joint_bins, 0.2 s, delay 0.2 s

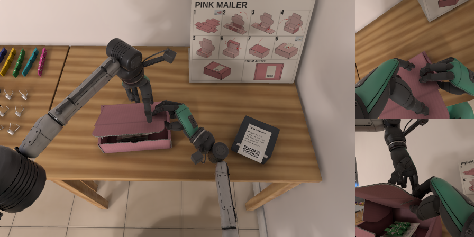R joints 23 12 -7 83 107 -43 -45, 603 -72 133, 26 91 -33, 75 2 66, 2, tips 12 37 123, 22 52 124, 5 56 125, -10 43 56, -22 42 51. L joints 93 -6 -72 34 70 -90 49, 604 -53 164, -51 -15 -84, -84 -12 53, 96, tips 15 12 123, 24 -106 124, 7 -107 126, -10 -40 66, -22 -39 59. Torso joints 222. Base. Camera 228 -143 781, 49 0 -87, 0 -100 0

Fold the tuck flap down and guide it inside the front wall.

128 128 128 128 128 128 128 0 128 128 128 128 128 128 128 128 128 128 128 128 128 128 128 128 128 128 128 128 128 128 255 128 128 128 128 128 128 128 128 128 128 128 128 128 128 128 128 128 128 128
